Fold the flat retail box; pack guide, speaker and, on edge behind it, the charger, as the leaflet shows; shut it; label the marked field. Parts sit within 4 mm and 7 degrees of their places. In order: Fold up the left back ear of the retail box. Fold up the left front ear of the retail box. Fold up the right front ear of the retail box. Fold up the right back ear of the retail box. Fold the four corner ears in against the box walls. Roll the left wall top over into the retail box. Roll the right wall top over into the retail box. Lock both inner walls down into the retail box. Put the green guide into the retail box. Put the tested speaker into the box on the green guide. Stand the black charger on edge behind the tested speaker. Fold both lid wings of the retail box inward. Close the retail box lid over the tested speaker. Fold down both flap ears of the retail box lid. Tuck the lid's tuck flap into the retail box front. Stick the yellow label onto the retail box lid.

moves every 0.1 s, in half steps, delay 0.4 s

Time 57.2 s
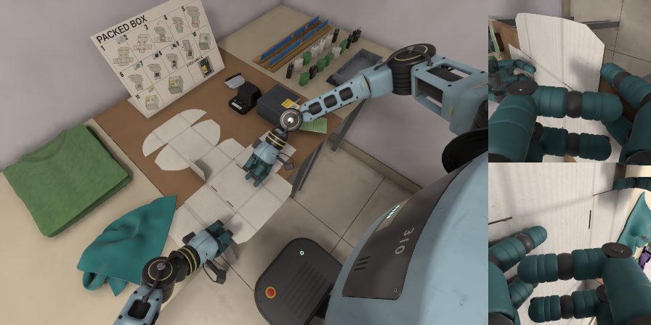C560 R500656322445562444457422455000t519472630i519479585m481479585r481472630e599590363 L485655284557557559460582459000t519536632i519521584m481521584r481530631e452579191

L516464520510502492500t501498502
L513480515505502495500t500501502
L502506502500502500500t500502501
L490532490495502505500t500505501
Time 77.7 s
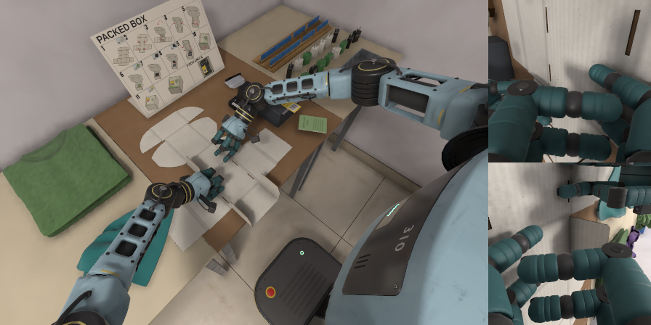C560 R475652343441554440462416461000t520469630i519479585m481479585r481475632e576594357 L477657323555562556457578456000t519524629i519521584m481521584r481522631e450583227

hold
R500502500t500499500
hold
hold
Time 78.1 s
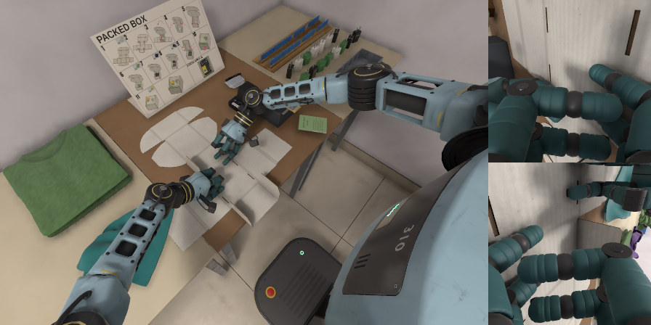C560 R474655342441554440462416461000t520470630i519479585m481479585r481475632e574596355 L477657323555562556457578456000t519524629i519521584m481521584r481522631e450583227

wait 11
R500496500
R500472500500500498500
R502448502503500497500t500501500 L505514497
R505438505t500501500 L507494495
R508442508e513458523 L512470492
R508446508502500498500e514462520 L515450489t500507502
R511448507 L516438485t500500502
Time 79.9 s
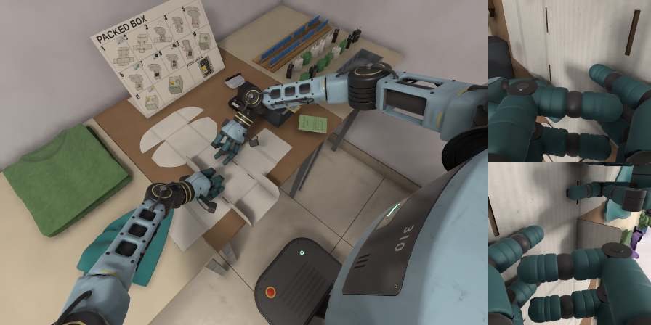C560 R474653342441555441461416461000t520470630i519479585m481479585r481475632e575593357 L477657323555562556457578456000t519524629i519521584m481521584r481522631e450583227

R516454510503498497500 L519430478t500490501
R523464517505498495500 L526432467t500493500
R526472522505500495500 L531436462t500496499
R524476522505500495500 L531442462
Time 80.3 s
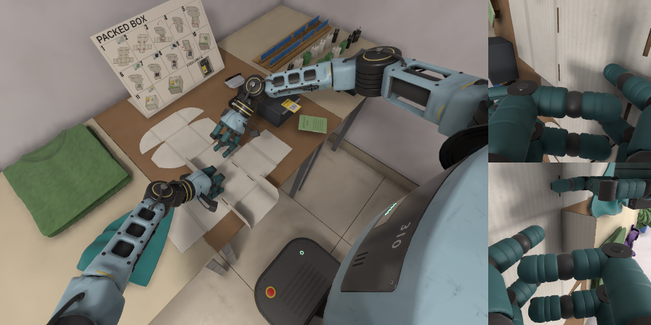C560 R475644344442556442460417460000t520471630i519479585m481479585r481475632e578588360 L479652323555562556457578456002t519540631i519521584m481521584r481523631e449580225

R517484514 L523460472
hold
hold
hold
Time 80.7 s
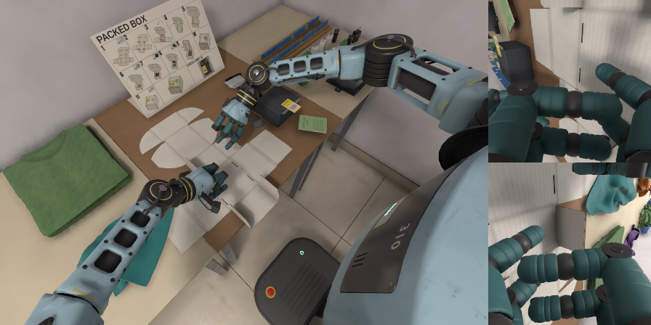C560 R478637347443560443458420457000t520471630i519479585m481479585r481475632e582583363 L482641318555562557456579456000t519530632i519521584m481521584r481523631e447571219

hold
hold
hold
R505498497
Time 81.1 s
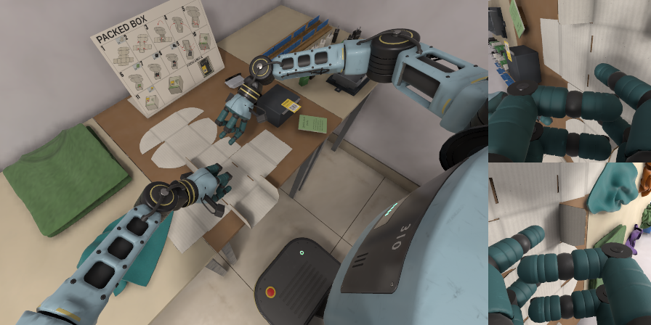C560 R480635349444561444457421456000t520471630i519479585m481479585r481475632e583581363 L485636315555562556457579456000t519529631i519521584m481521584r481523631e447567215

R505498497
hold
R502498498
hold
hold
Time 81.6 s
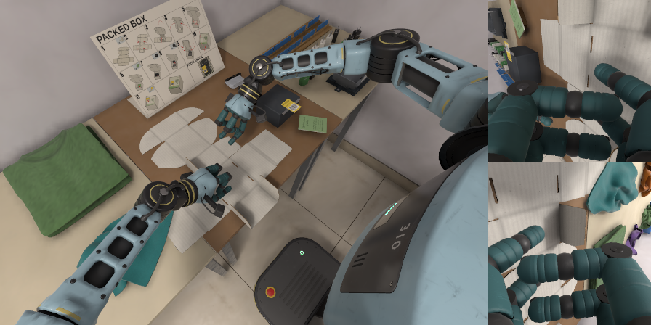C560 R480635349444561444457421456000t520471630i519479585m481479585r481475632e584581363 L485636315555562556457579456000t519529631i519521584m481521584r481523631e447568215

R525514534 L475510521
R548530568498502502500 L452524542500502500500
R559552585 L446548549
R551566575 L460568540
R533584546502500498500 L471582528
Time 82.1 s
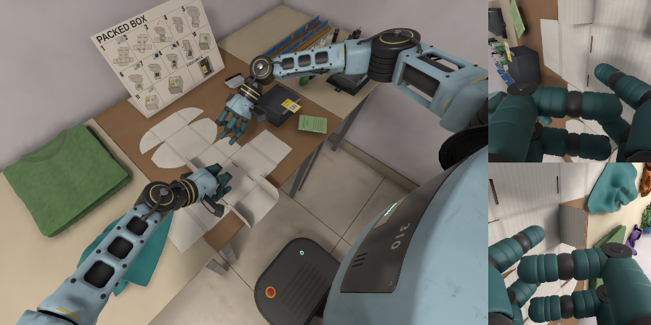C560 R481635349444561444457421456000t520471630i519479585m481479585r481475632e584581364 L485636315555562556457579456000t519529631i519521584m481521584r481523631e447568215

R513590515505500495500 L476584517
R501574496 L484566509
R497546493505502497500 L493546503
R495520493 L500530500
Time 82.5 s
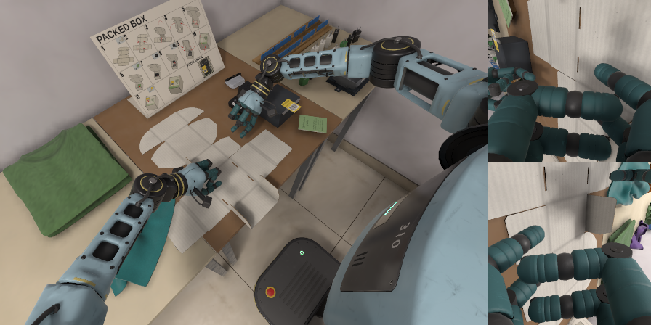C560 R490646363443560443457420458000t520471630i519479585m481479585r481475632e586587363 L476647324557561555456579457000t519530631i519521584m481521584r481523631e448577225

R496508491 L500522498
R494504490500500500500 L502518498t500506501
R492502492497500503500 Lt500513501
R492500492495500505500 Lt500520502
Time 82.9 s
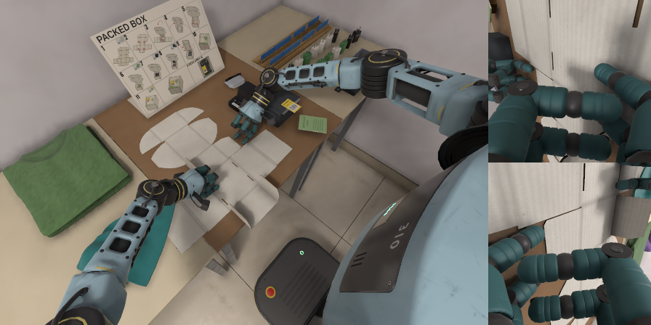C560 R490656363445563445456422456000t520472630i519479585m481479585r481475632e583591360 L473656325556561555456579457000t519526631i519521584m481521584r481523631e450584228

R494498492492500506500 Lt500526502
R494494492490500510500 Lt500526502
R494486492489500512500t500499501r500502500 Lt499526501
R495478493487500513500t500501500r500502500 Lt499526501
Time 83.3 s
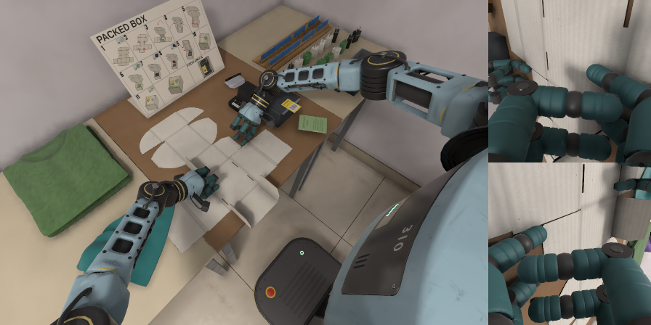C560 R489657362444561445456421457000t520473629i519479585m481479585r481474632e582592360 L473657325556562555456579456000t519523629i519521584m481521584r481522630e451584229

R495470493487498513500 Lt499526501
R492464490487498511500
R489462487490498510500 Lt500526500
R485466484490498508500
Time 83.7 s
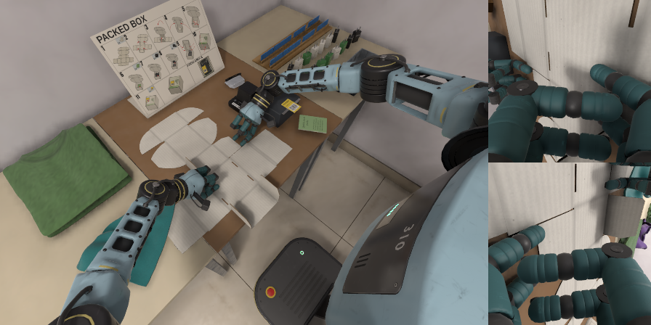C560 R489655362440555442461417461000t520471630i519479585m481479585r481469632e583593359 L473656325556562555456578456000t518526630i519521584m481521584r481523631e451584229

R487474485
R499498496498500502500r500505500 Lt501524501
R510522508505500495500 Lt501523501
R517540514514500485500 Lt501522501
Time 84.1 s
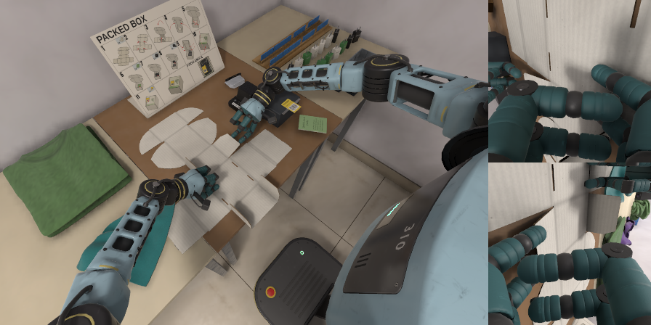C560 R488648361437548439466412466000t520472630i519479585m481479585r481470632e584593360 L473656325556562555456578456000t518527629i519521584m481521584r481523631e451584229

R513546513519500480500 Lt500522502
R505536507516500483500 Lt499521502
R498524498
R490510490500500500500 Lt498521502
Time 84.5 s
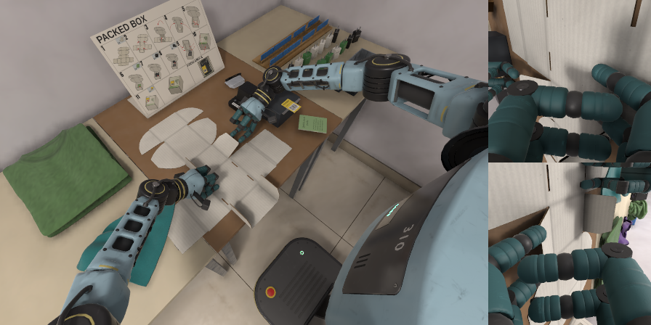C560 R489650362438550439465413465000t520472630i519479585m481479585r481475632e584593360 L473656325556562555457579456000t519527629i519521584m481521584r481523631e451584229

R485502484494500507500
R483492484492500506500 Lt499522502
R483486484
R483478484498500502500 Lt500523502
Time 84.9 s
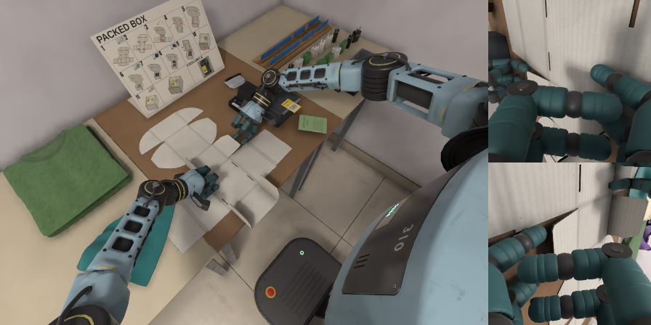C560 R490656363443560444458420458000t520472630i519479585m481479585r481475632e583592360 L473656325556562555457579456000t519526629i519521584m481521584r481523631e451584229

R483472484498500502500 Lt501523501
R482468482 Lt502524501
R478466479
R472466471500500502500
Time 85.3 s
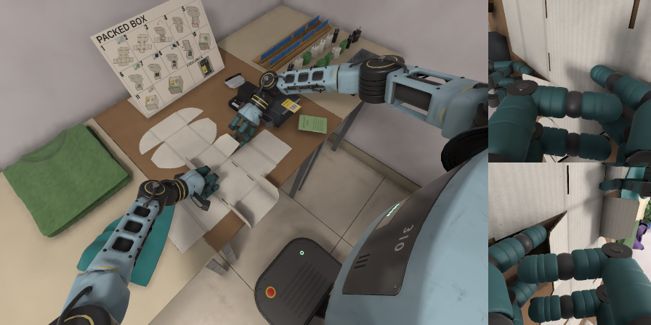C560 R487654360441556442460417461000t520472630i519479585m481479585r481475632e581594359 L473656325556562555457579456000t518526629i519521584m481521584r481523631e451584229

R469470466
R477480474 Lt499524501
Lt498525501
Lt497525501
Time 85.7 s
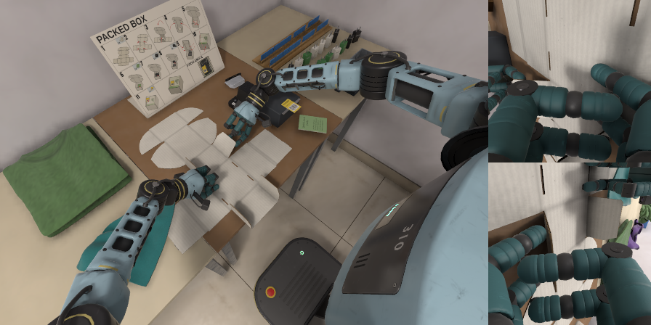C560 R484649357441555441461416462000t520472630i519479585m481479585r481475632e582591360 L473656325556562555457579456000t519526629i519521584m481521584r481523631e451584229

R498500500
hold
R497500497 Lt500525501
R483500486 Lt501525501
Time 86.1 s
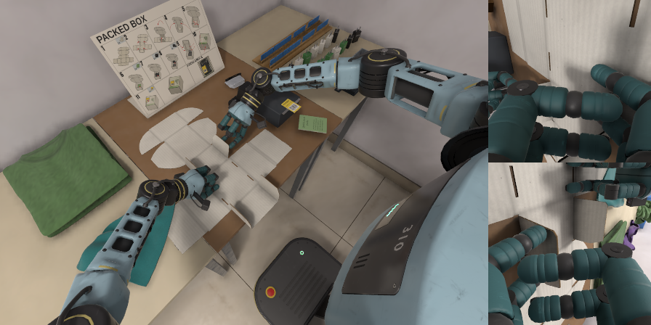C560 R480645353440555441461416461000t520472630i519479585m481479585r481474632e581590360 L473656325556562555457579456000t518526629i519521584m481521584r481523631e451584229

R470502471 Lt502525501
R461510463 Lt503525501
R462520461
R468532468
